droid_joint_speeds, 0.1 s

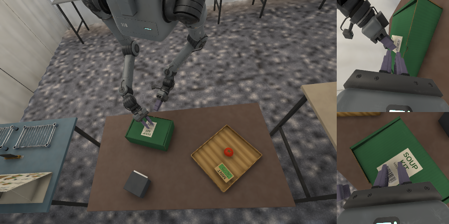R joints -14 -6 -13 81 -35 -44 143, 318 43 127, 18 58 -79, 97 -25 4, 28. L joints -39 -4 -34 74 35 35 97, 199 39 158, 95 -4 -30, -30 -5 -95, 13. Torso joints 750. Base. Camera 656 518 1107, -41 -34 -84, -44 89 -14

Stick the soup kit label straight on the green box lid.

[0.01, 0.01, 0.00, -0.09, 0.04, 0.08, -0.05, 0.70, -0.01, 0.00, 0.00, 0.00, 0.00, 0.01, 0.01, 0.86, 0.001, 0.000, 0.000, 0.00]
